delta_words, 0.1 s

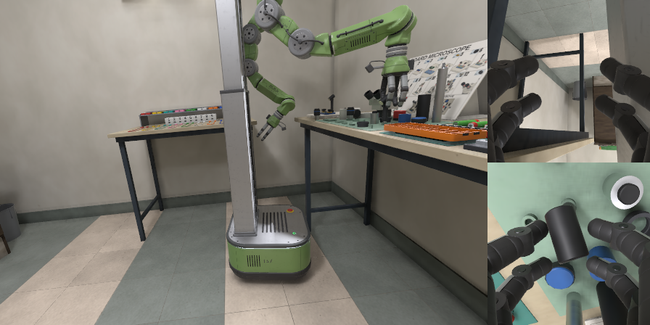R 521 45 825, -1 100 0, 28 0 96, 32, tips 18 -24 147, 18 24 147, -18 24 147, -18 -23 146. L 94 212 1410, -66 74 15, -21 0 -98, 50, tips 18 33 147, 18 -33 147, -18 -33 147, -18 33 147. Base. Camera 943, -2 26 97, 100 8 0

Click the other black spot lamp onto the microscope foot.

R down 20 tipaway 0 open 1t500500500i500499500m500500500r500500500 L right 0 tipaway 0 open 1t500500500i500500500m500500500r500500500 B500500500
